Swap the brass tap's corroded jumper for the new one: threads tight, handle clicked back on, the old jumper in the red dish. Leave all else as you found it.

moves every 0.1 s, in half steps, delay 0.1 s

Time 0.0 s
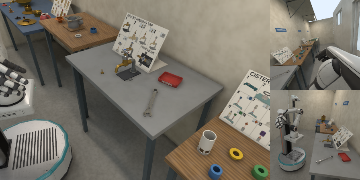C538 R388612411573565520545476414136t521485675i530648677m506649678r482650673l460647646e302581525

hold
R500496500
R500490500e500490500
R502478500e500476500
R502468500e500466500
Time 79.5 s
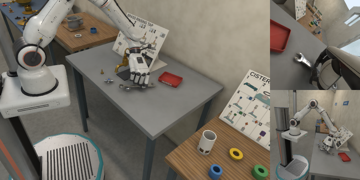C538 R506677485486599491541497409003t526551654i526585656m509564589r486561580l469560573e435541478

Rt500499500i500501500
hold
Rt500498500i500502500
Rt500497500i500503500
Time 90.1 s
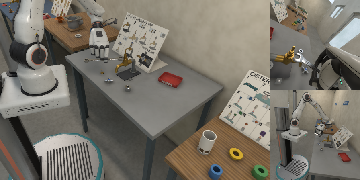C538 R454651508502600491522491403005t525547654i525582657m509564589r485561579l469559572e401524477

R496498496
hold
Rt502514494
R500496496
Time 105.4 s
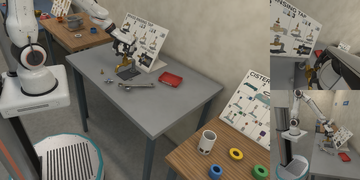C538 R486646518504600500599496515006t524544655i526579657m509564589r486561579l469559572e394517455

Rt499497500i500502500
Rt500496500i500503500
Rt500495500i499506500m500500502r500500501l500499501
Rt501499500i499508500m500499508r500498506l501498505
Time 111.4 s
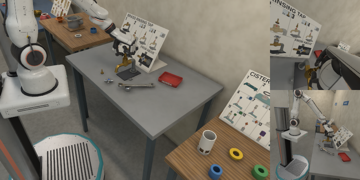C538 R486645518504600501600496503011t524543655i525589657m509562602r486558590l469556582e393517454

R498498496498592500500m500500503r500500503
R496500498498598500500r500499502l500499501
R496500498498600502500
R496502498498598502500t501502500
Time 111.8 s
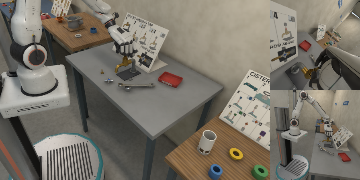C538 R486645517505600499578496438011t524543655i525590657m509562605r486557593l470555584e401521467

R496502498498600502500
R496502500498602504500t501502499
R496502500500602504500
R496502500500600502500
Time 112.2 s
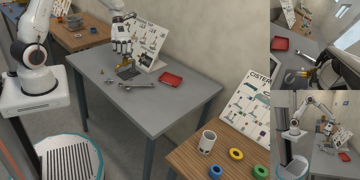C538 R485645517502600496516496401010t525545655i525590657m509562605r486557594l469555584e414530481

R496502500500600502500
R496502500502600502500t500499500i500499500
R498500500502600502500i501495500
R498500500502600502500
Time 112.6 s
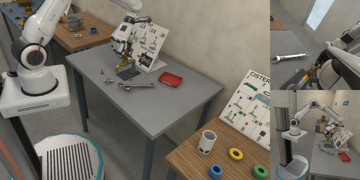C538 R484646518499600496444496417010t525545654i525589657m509562605r486557594l469555584e428541487

R498500500504600502500i500494500
R498498500504600502500i500495500
R500496500504588502500i500495500
R500496500504566500500i501494499
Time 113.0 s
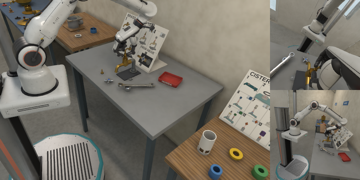C538 R484646518496600498403496477007t525544654i526582657m509562605r486557594l469555584e437545481

R500496500504542500500i501494499
R500496498504518500500t500502500i500499499
R500498498504492500500t500505499i500498498m500500499r500500499l501501499
R500498498504468500500t500508498i501494496m500499495r500500496l501501496
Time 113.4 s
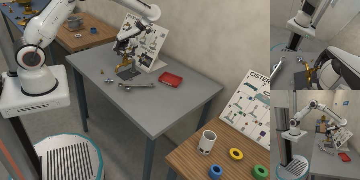C538 R484646519496600500400496501005t525545654i526580657m509562605r486557594l470555584e438543476

R498498496502440500500t501509497i502492496
R498498496500418500500m500500495r500500496l501501496
R498498496498406500500t501510496i501491496m500500495r500500496l501501496
R498498496498400500500r500500496
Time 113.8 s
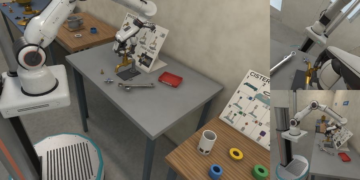C538 R484645518496600500411496455003t524546655i527578656m509562599r486557589l470557580e437544481

R500498496498400498500m500500496r500501496l500501497
R500498496498400498500m500500496r500501496l500501497
R500498496496402500500
R502498496496402500500m500500496r499501497l500501497
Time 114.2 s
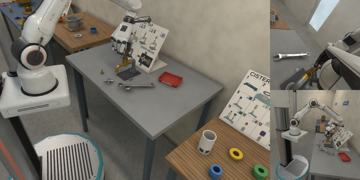C538 R484645517498600498466497406003t524546655i526578657m509562594r487558583l470558575e427540486

R502498496498402498500
R502498496498402498500m500501497r499502498l500501498
R504498496498402500500
R504498496498402500500t502510496m500502499r500502498
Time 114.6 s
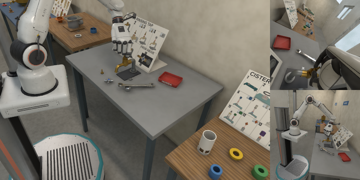C538 R485645517501600497538496408003t524546655i526578656m509562590r486559581l469559573e414530481

R504498498500402498500
R504498498500402498500
R504498498500404500500
R504498498502408500500
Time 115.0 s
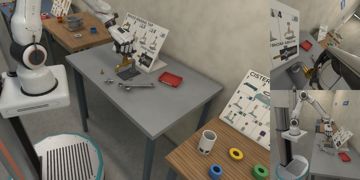C538 R486645518503600498590496457004t524545655i526578656m509564589r486560580l469559572e401521467

R502498498502418498500t501506498i500496499
R502498498502436498500t500501500i500499500
R502498498502458498500t500499500i500501500
R500500498502482498500t500498500i500502500
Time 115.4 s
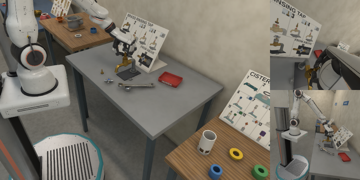C538 R486645518504600500599496512005t524545655i526578657m509564589r486560579l469559572e394517455

Rt500498500i500502500
Rt500497500i500503500
R502498498500500500500t500496499i499509499m500499505r500498503l500499502
Rt500499500i499508500m500498510r500497509l501497508
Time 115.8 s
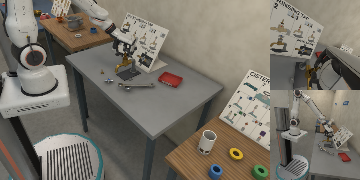C538 R486645518505600501599495516009t524542655i526581657m509564589r486560580l469559572e393517453

R500498498t500502500m500498511r500500507l500499506
Rt500503500m500500508r500499504l500499503
R498498498500510500500t500503500m499500506r500500503l500500502
R498498496500528500500l500500503
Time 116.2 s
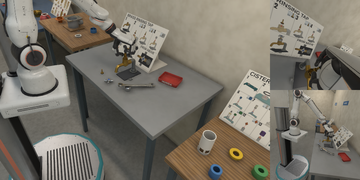C538 R486645518505600501599495516011t524543655i525589657m509562602r486558588l469557579e393517453

R500498496500550500500r500500503l501500502
R498498496500572500500r500500503l501500502
R498498496500586500500m500501501r500500503l501500502
R496500498498596500500t501501499l500500502
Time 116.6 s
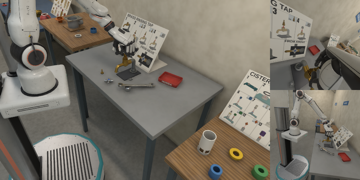C538 R486645517504600500596496473010t524544655i525589657m508561604r486558592l470557582e396518458

R496502498498598502500r500499502l500499502
R496502498498598502500
R496500498498598502500l501499501
R496500498498598502500
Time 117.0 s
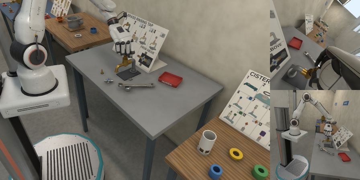C538 R485645517503600497553496416010t524544655i525589657m509562605r486557594l469556584e406524474

R496502498500598502500
R496502500500598502500
R498502500500598504500
R498502500500598504500
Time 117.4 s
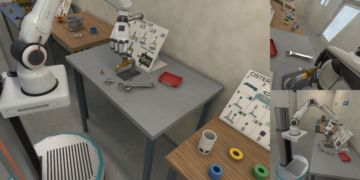C538 R484645517501600496483496402010t525544654i525589657m509562605r486557594l470555585e420535485

R498502500502598502500t500504500i500496499
R498500500502598500500i500494499
R498498498502600502500t499500500
R500498498504600502500t501499500i501495500
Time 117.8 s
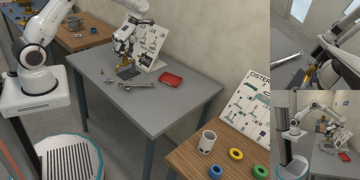C538 R484645519498600496421496438007t524546655i525585656m509562605r486557594l470555585e433544486

R500500496504592500500i500495501
R500498498504574500500t501500500
R500496498504552500500i500495500
R500496498504526500500i501494499
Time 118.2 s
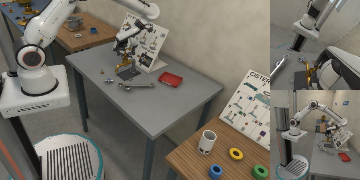C538 R484645519496600499400496495006t525544655i526581658m509562605r486557594l470555585e438544478

R500496496504502500500i501494499
R500498496504474500500t500505499i501497498r500500499
R500498496502448500500t500508497i501494495m500500496r500500496l500501497
R500498494500420500500t501510496i502492494l501500496
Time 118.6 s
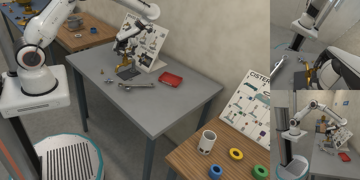C538 R484645519495600500401496489004t525545655i526579658m509562605r486557594l470556584e438543477

R498500494498398500500m500500495r500500496l501501496
R498498494498392498500t501510496i502490495m500500496r500500496l501501496
R500498494498392498500m500500496r500500496
R502498494498392500500m500500496r500501496l500501497
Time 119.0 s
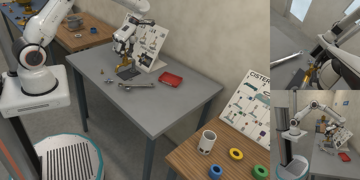C538 R484645518497600499434497425004t525546655i527579657m509562599r486557588l470557579e433543484

R502498494496392500500m500500496r500501496l500501497
R504498494496390498500m500500496r499501496l500501497
R504498496498390498500m500500496r499501496l500501497
R504498496500392498500m500500496l500501497
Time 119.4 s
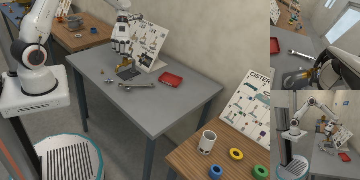C538 R485645517500600496511496401004t524545655i527579658m509562593r486558583l470558575e419534484

R504496496500396498500
R504496498500396498500t502511496i501491495m500502498r500502498
R504498500500398498500
R504498500500402498500
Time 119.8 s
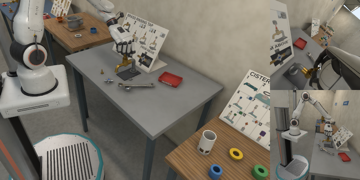C538 R486645517503600498579496438005t524545655i526579658m509564590r486559580l469559573e404523471

R502498500502406498500t502510497i501492496r499502499
R502498498502422498500t501504499i501497499r500501500
R502498498502440498500t499500500i501500500r500499500
R502498498502464500500t499498500i500501500
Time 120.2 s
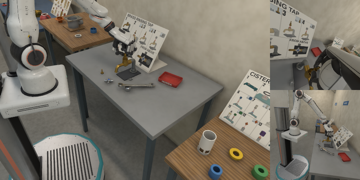C538 R486645518504600500600496499005t525545655i526579658m509564589r486560580l469559572e395518457

R502498498502488500500t499497500i499502500
Rt500497500i500503500
Rt500495500i500505500m500499501r500500501l500500501
Rt500497499i499508499m500498507r500499503l500499502
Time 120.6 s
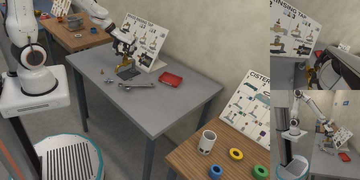C538 R486645518504600501599496510010t524542655i526582658m509564589r486559580l469559572e393517454

Rt500501500m500499508r500498508l501497507
Rt500504500m500500509r500499506l501498505
Rm500500508r500499504l501497505
Rm500498506r500500503l501498504
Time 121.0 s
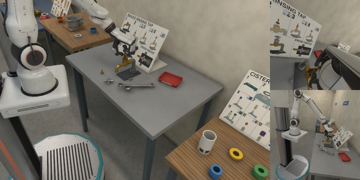C538 R486645518504600501599496509012t524543655i525589657m509563599r486558587l469556579e393517454

Rm500499504
Rm500500503r500500503l501500503
Rt500501499r500500503
R500500498500508500500r500500503l500501502
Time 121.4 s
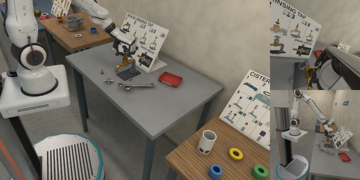C538 R486645518504600501599496509011t524543655i525589657m509561605r486557591l470554583e393517454

R500498496500528500500r500500503
R500498496500552500500
R498498496500576500500t501502500
R496500498498590500500
